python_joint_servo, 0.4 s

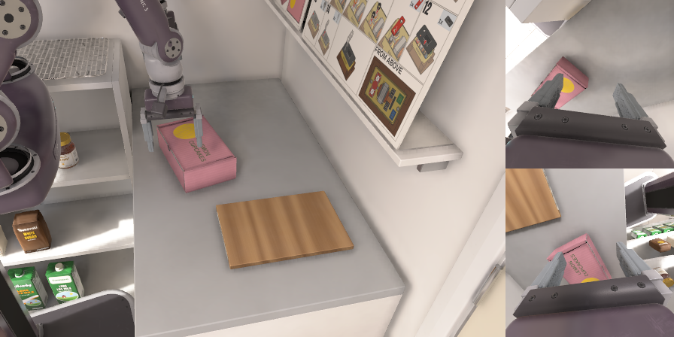R joints -19 30 0 126 -5 23 -53, 379 -84 154, 3 -2 -100, -97 23 -3, 94. L joints 11 25 4 114 16 35 -75, 437 225 200, 7 -15 -99, 79 62 -3, 94. Torso joints 807. Base. Camera 223 -825 683, 33 71 -63, 92 -40 4
right.servo_j([-0.338, 0.519, -0.006, 2.204, -0.082, 0.407, -0.921])
right.gripper.move(0.094)
left.servo_j([0.188, 0.438, 0.069, 1.985, 0.273, 0.619, -1.312])
left.gripper.move(0.094)
torso.move(0.807)
base.move(0.000, 0.000, 0.000)

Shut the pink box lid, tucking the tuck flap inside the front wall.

right.servo_j([-0.094, 0.414, -0.037, 2.224, -0.015, 0.491, -0.967])
left.servo_j([0.187, 0.437, 0.068, 1.987, 0.261, 0.627, -1.302])
